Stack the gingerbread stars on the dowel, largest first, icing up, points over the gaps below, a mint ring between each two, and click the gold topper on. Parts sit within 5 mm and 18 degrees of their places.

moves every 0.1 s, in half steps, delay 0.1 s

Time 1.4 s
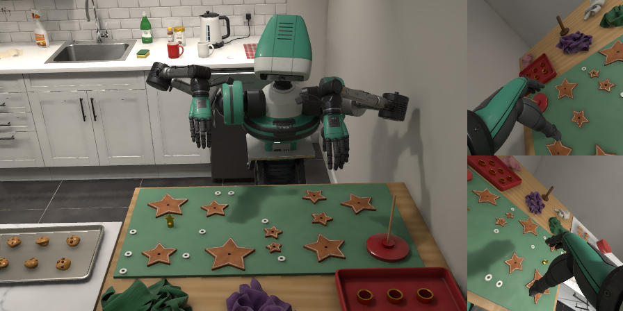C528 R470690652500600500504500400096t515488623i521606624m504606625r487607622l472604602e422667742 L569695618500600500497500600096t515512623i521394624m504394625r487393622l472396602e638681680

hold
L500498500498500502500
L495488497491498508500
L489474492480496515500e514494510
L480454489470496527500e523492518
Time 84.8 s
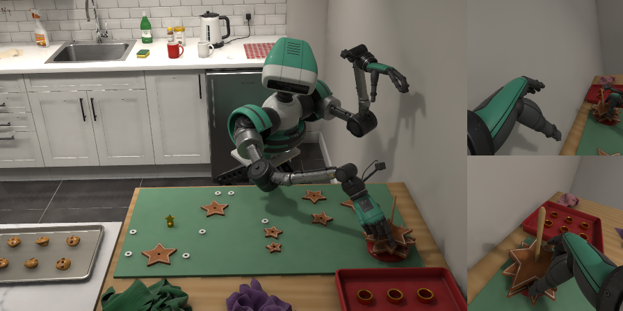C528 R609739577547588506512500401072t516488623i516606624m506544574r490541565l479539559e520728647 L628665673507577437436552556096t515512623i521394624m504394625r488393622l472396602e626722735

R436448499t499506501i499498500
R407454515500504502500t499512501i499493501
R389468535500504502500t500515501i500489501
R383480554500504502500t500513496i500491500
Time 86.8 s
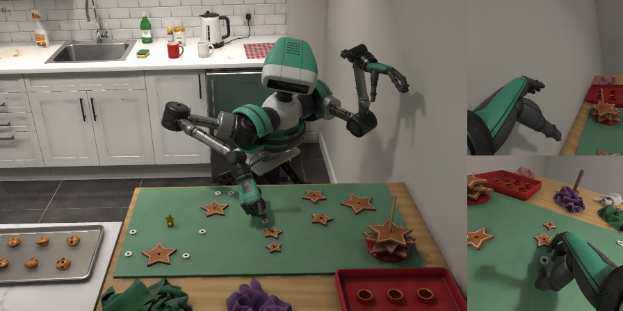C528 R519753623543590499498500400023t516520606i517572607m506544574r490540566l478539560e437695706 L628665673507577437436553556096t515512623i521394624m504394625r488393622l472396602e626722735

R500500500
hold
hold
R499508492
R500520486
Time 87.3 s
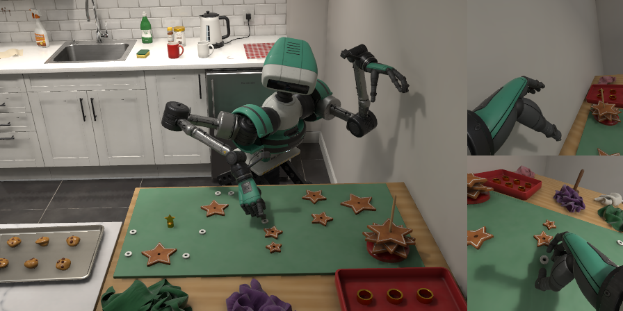C528 R518753623542591499498500400023t516520607i517573607m506544574r490540566l478539560e437695706 L628665673507577437436553556096t515512623i521394624m504394625r488393622l472396602e626722735

R502530482
R500536484
R499530490
R500520498
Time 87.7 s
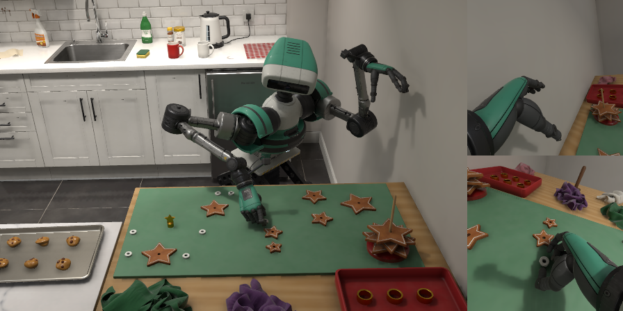C528 R519759620542591499498500400023t516520607i517573607m506544574r490540566l478539560e438696702 L628665673507577437436553556096t515512623i521394624m504394625r488393622l472396602e626722735

hold
hold
Rt499500501
hold
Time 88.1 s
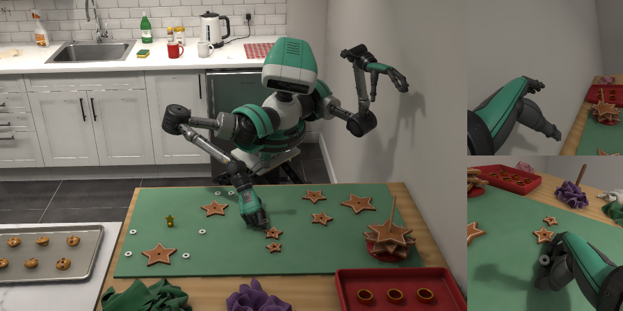C528 R518761619543590499498500400023t517521606i517573607m506544574r490540566l478539560e438696701 L628665673507577436436553556096t515512623i521394624m504394625r488393622l472396602e626722735

Ri500500501
hold
Ri499500501
hold
Rt499502501i500498501
R502504500t500508501i501492501
R502502500t500509501i501493501
Rt500503499i500498499m500500499r500500499l501500499
R500502498t500503499i500498498m500500497r500500497l501500497
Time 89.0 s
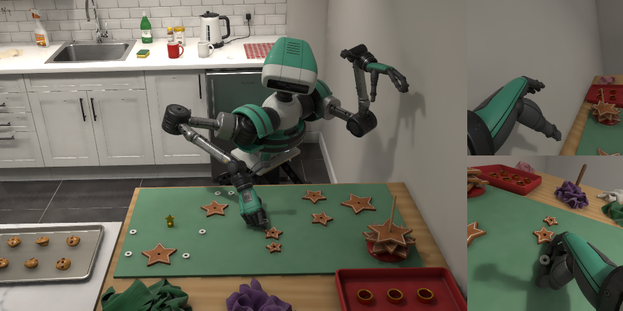C528 R519760619542591499498500400015t517525607i517567608m506544574r490540566l478539560e438696701 L628665673507577437436553556096t515512623i521394624m504394625r488393622l472396602e626722735

hold
Rt499503499m500500497r500500497l501500497
Rt499503500i500498500m500500497r500500497l500500498
Rt500503500i500498500m500500497r500500497l500500498
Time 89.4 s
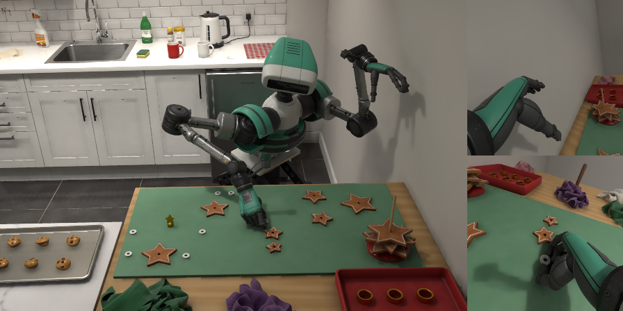C528 R519761619542591499498500400012t518528605i518566606m506544571r490540563l479539557e438696701 L628665673507577437436553556096t515512623i521394624m504394625r488393622l472396602e626722735

Ri500498500m500500497r500500497l500500498
Rm500500497r500501498l500501498
hold
Rm500499500r500502500l500501500
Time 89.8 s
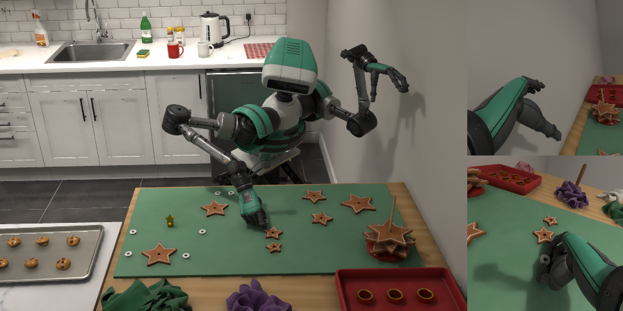C528 R519761619542591499498500400010t518530606i518565607m506544566r490540559l479540554e438696701 L628665673507577437436553556096t515512623i521394624m504394625r488393622l472396602e626722735

Rm500500501
Rl500500501
R498500500i500498500m500500501r500500501
hold
Rt499502500
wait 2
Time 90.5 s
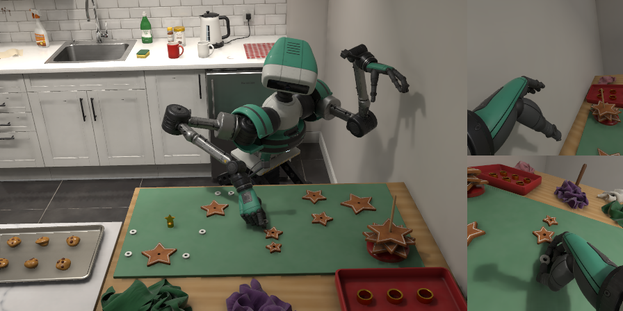C528 R518761619542591499498500400009t518530606i518564607m506544567r490541560l478540554e438696701 L628665673507577437436553556096t515512623i521394624m504394625r488393622l472396602e626722735

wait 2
R500500500
R502490500
R504478498
R517462490
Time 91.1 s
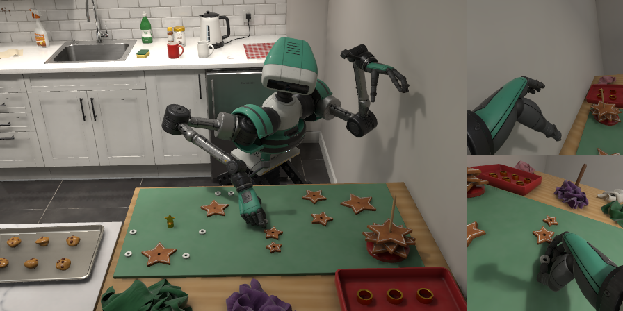C528 R519760619542591499498500400008t517530606i518564607m506544568r490541560l478540554e438696701 L628665673507577437436553556096t515512623i521394624m504394625r488393622l472396602e626722735

R538452482
R565444470
R586440458
R595438453
